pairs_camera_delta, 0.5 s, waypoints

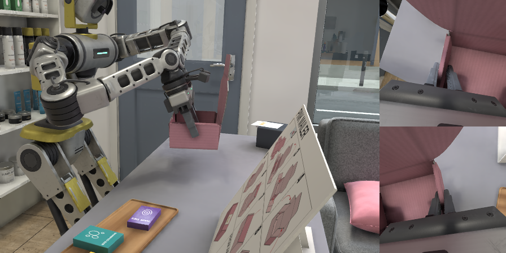R 13 15 1008, 37 91 18, -3 21 -98, 8. L 19 -23 1214, 34 85 39, -3 43 -90, 20. Base. Camera 392, 3 -97 -25

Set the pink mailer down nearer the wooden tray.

R: position x=+0 y=-2 z=+1 rotation rx=+0.7 ry=+0.1 rz=+0.0 grip=-3 | L: position x=+1 y=-1 z=+2 rotation rx=-12.6 ry=-0.7 rz=+0.2 grip=-14 | base forward=+0 left=+0 turn_left=+0.0
